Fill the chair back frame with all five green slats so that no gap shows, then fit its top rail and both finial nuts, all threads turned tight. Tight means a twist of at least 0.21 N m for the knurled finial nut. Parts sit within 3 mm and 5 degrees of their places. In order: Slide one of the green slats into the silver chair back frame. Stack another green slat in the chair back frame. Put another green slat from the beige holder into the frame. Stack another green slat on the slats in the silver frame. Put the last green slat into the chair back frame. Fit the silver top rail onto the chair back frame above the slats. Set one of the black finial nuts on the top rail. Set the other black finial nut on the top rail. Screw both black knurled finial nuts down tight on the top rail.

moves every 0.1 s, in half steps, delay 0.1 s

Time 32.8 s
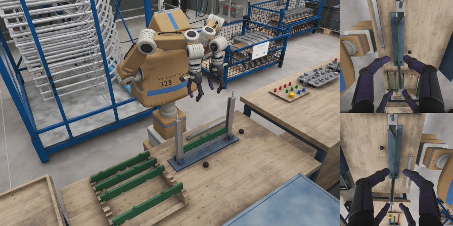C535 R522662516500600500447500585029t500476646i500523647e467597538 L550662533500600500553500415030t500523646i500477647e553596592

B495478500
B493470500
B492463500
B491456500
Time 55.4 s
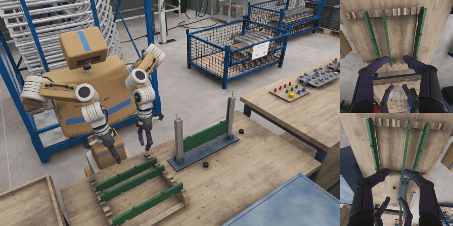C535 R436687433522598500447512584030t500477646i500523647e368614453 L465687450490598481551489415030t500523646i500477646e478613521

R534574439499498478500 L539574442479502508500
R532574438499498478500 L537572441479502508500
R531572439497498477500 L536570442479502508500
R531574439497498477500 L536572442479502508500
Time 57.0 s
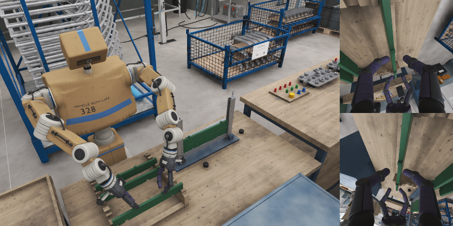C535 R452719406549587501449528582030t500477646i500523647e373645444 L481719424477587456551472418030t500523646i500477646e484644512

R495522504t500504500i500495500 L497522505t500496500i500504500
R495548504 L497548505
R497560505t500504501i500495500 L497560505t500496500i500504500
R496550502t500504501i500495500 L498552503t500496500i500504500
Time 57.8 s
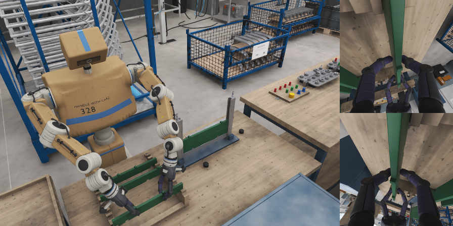C535 R452732406549587501449528582011t500487646i500515647e375655445 L481732424477587456550472418013t500514646i500485646e482654510

Rt500501499i500497499 L499498506t500496500i500504500
Rt500507496i500488495 Lt500496500i500499500
Rt500513494i500479491 Lt500496498i500509497
R496492507t500517492i500475488 L499492506t500490495i500518492
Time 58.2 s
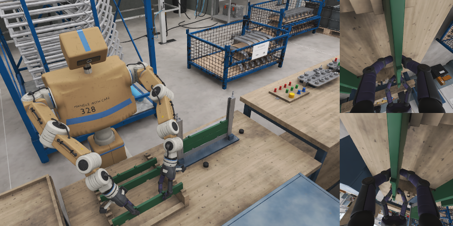C535 R452732406549587501449528582008t500489645i500513646e375655445 L481732424477587456551472418010t500511646i500485647e482654510

R493464508499500502500 L496466507t500485492i500526487
R490436513500502504500 L492436514503500499500
R480418534499502509500 L480418534508498495500i500525488
R466414554499502513500 L466412554512498491500
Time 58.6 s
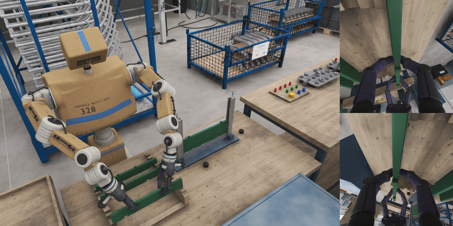C535 R450721409546589500449527582006t500490645i500513646e371644443 L479721427479588458551473418007t500510645i500487646e485643513

R462414564500502516500 L462414561515498490500i500524488
R462416564500502519500 L462416561517498491500
R463416562500502519500e495422527 L462416561517498491500
R463418562500504519500 L462416561517496491500
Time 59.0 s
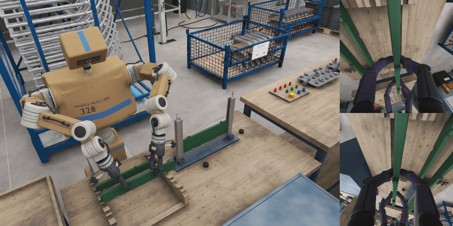C535 R442703422535593498448522582006t500490645i500513646e365625445 L471703439486594467550478416006t500510645i500487646e485625518

R463416562499504521500 L461414563517496491500
R463416562499502521500 L461416563518498490500
R463416562500502519500 L462418561518498490500
R463418562500504519500 L460416560517496491500
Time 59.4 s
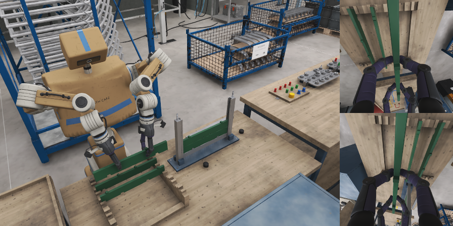C535 R435686434523597495447516583006t500490645i500513646e364611453 L463686452494597478551484415006t500510645i500487646e478611523

R462416564499504521500 L459414562517496491500
R464416565499502521500 L461414563518498490500
R465416563500502519500 L461416563518498490500
R465420559499504518500 L462422557515496490500e418456526
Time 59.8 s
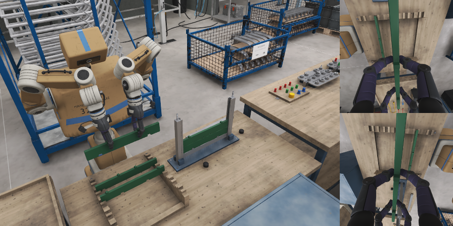C535 R427668447509599494447510584006t500490645i500513646e365599467 L455668464501599489551490415006t500510645i500488646e465599528

R478450538500504512500e514472559 L476450537510498494500
R493482517e510492527 L491482515
hold
R500500500
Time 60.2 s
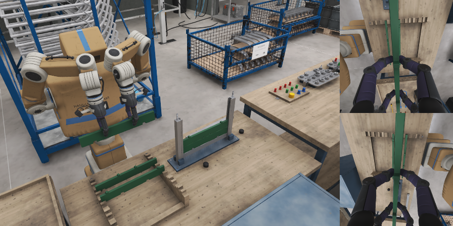C535 R424662452504600494448508585006t500490645i500513646e366595474 L452662469504600493552492415006t500510645i500488646e458596530

L498496503
B500504500
Rt500514493i500475487 B500512500
B500521500
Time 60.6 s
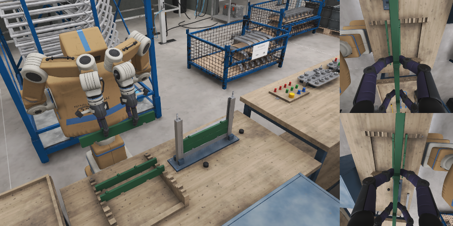C535 R425662452505600494448508585006t500490645i500513646e368595475 L453662469504600493552492415006t500510645i500488646e460596532

B499530500
B499538501
R501496505499500502500 B499544501
B499551500
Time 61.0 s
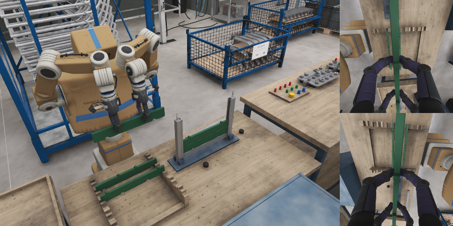C535 R439662461504600494448507585006t500490645i500513646e382595484 L467662478504600493552492415006t500510645i500488646e474596540

B499557500
B499563501
B499566501
B499568501
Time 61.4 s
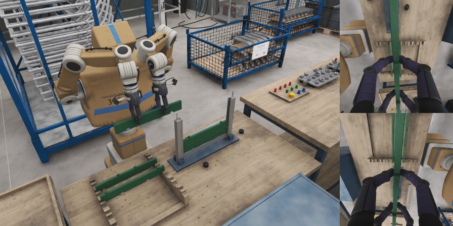C535 R462662476504600494448507585006t500490645i500513646e404595499 L490662493504600493552492415006t500510645i500488646e496596555

B499570501
R496498502 B499571501
B499568501
B499568501
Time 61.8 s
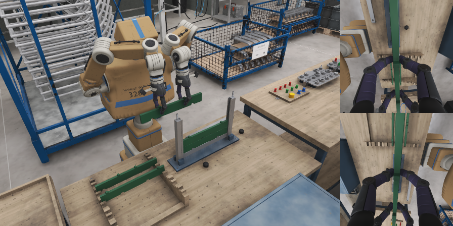C535 R487662492504600494448507585006t500490645i500513646e429595514 L515662509504600493552492415006t500510645i500488646e521596571

B499565501
B499562500
B499556500
B499548501
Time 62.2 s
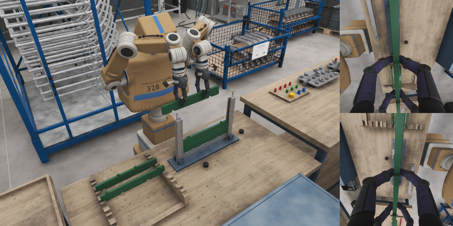C535 R510662507504600494447507585006t500490645i500513646e452595529 L538662524503600493553492415006t500510645i500488646e544596585

B499542501
B499535500
B499526500
B500517500
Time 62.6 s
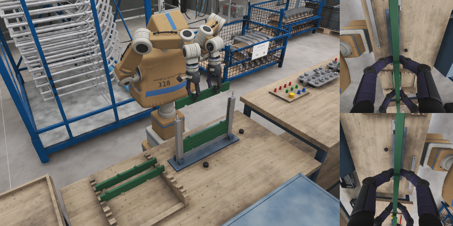C535 R523662515504600494447507585006t500490645i500513646e465595537 L551662532503600493553492415006t500510645i500488646e556596594

B500508500
hold
hold
hold
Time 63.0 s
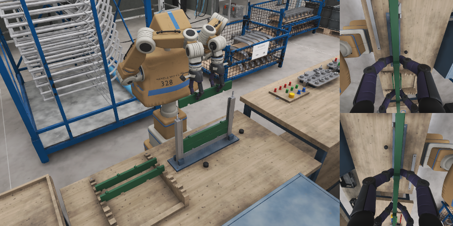C535 R524662516504600494447507585006t500490645i500513646e466595538 L552662533504600493553492415006t500510645i500488646e558596595

hold
hold
hold
hold
R497514489499500502500 L497516489
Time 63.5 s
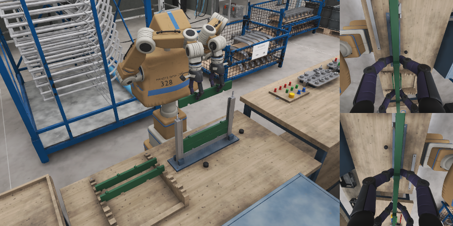C535 R524662516504600494447507585006t500490645i500513646e466595538 L552662533504600493553492415006t500510645i500488646e558596595

R497532477498500503500 L496536479499500502500
R499544483498500503500 L499548483498500503500
R499546495498500503500 L499552495497500505500
R498538503 L498542503
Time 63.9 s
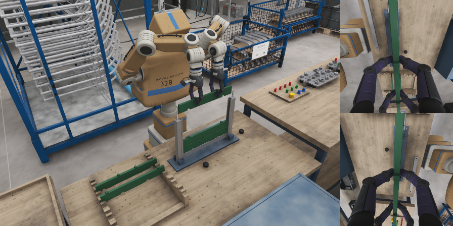C535 R524670512502600493447507585006t500490645i500513646e468599533 L552671529502600493553493415006t500510645i500488646e564601591

R499528506t500513494 L499528506
R502514508499500502500 L502512508
R505506508 L507504509
R504510505501500498500 L506506506502500497500
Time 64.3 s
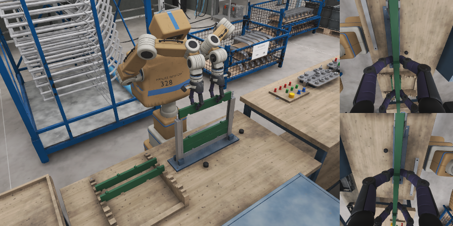C535 R525676513500600492447507584006t500490645i500513646e469601532 L552677530501600492553493415006t500510645i500488646e568602591

R499518502503500495500 L501512503504500493500
R496520500503500495500 L496516500
R495516501 L496516500
R498508503501500498500 L498508503
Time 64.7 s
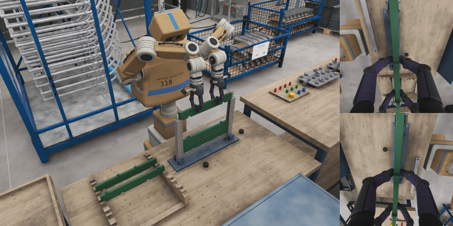C535 R525680513503600494447507585006t500490645i500513646e467603527 L553680530504600494553493415006t500510645i500488646e566604589

hold
hold
hold
hold
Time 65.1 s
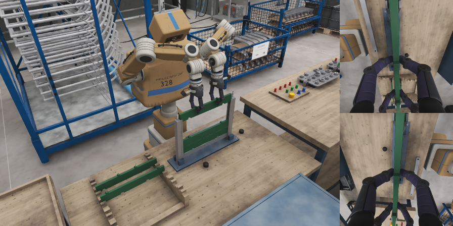C535 R525681513504600494447507585006t500490645i500513646e467603526 L553681530503600494553493415006t500510645i500488646e566604589

hold
R499498502
R500498500
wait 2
R499518502 L498518503
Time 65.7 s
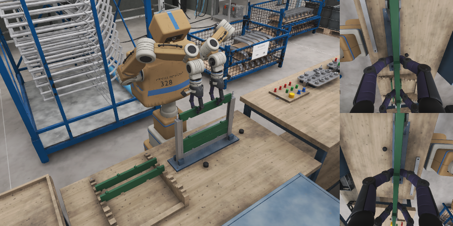C535 R525681513504600495447506585006t500490645i500513646e467603527 L553681530503600494553493415006t500511645i500488646e566604589

R500542500 L498542503
R500564500 L499564502
R500576500 L499578502
R499586502 L499584502
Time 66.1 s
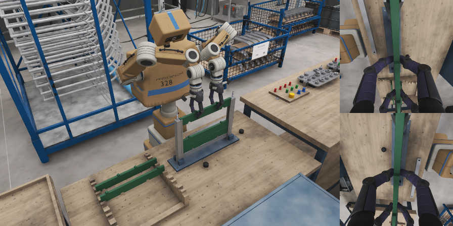C535 R525691513503600495447506585006t500490645i500513646e468610521 L553692530503600494553493415006t500511645i500488646e571610585

R499584502i500474486 L499582502
R499566502 L498566503
R499544502 L498544503
R499530502 L498530503
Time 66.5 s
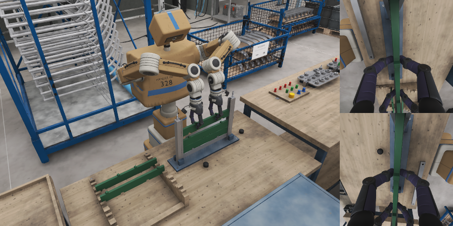C535 R525708513503600495447506585006t500490645i500513646e471618516 L553708530503600494553493415006t500511645i500488646e574619581

R499524502 L498524503
R499512502 L498512503
hold
L499498502
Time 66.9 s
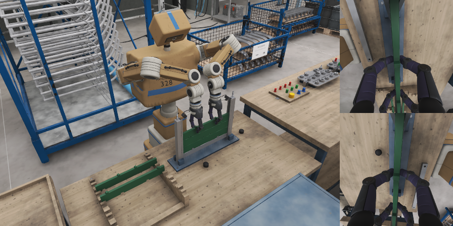C535 R525712513504600495447507585006t500490645i500513646e471620515 L553712530503600494553493415006t500511645i500488646e574621580

R500498500
Rt500510496i500480491 Lt500489495i500518491
Rt500503499i500493498 Lt500496499i500506498
Rt500499500i500501500 Lt500501500i500499500
Rt500497500i500503500 Lt500503500i500497500
R499494502t500495500i500504500 L499492502t500505500i500495500
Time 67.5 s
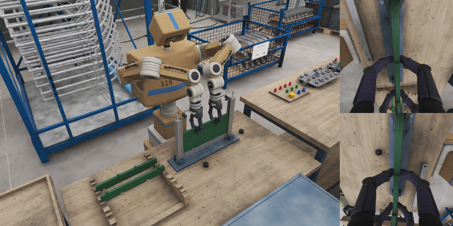C535 R525712513504600494447507585009t500489645i500515647e472620515 L553712530503600494553493415010t500513645i500487646e574621579

R499460502t500488500i500509499 L499460502t500511500i500490500
R498422503i500509500e490454524 L498422503t500509500i500492500e483454520
R497404505i500505500 L497406505
R497404505i500501501 L498404503t500501501
